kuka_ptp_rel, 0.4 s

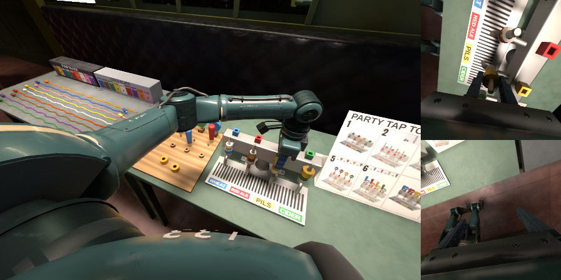R joints 9 111 13 121 -61 97 -147, 309 -368 384, 0 0 -100, 0 -100 0, 110. L joints 73 13 -79 76 73 -93 163, 508 30 148, 0 0 -100, 98 21 0, 34. Torso joints 436. Base. Head 32 45. Camera 98 43 586, 60 37 -71, 52 -85 0

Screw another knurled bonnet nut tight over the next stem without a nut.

L: PTP_REL {A1 0.92, A2 0.16, A3 -1.35, A4 -0.07, A5 1.09, A6 0.79, A7 -28.64}
L: GRIP(22.9)
